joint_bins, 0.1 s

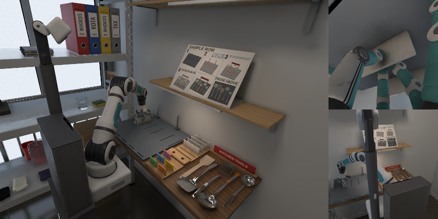R joints -37 39 79 2 52 -54, 592 414 43, 12 13 -98, -1 99 12, 2, tips 0 -8 146, 94 -31 143, 6 7 147, -6 8 147, -89 -29 145. Torso joints 609. Base. Camera -200 -707 748, 62 67 -41, 75 -66 6

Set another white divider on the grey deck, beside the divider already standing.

128 128 128 128 127 128 0 128 122 132 128 128 128 132 133 132 124 133 132 128 128 128 128 128 128 128
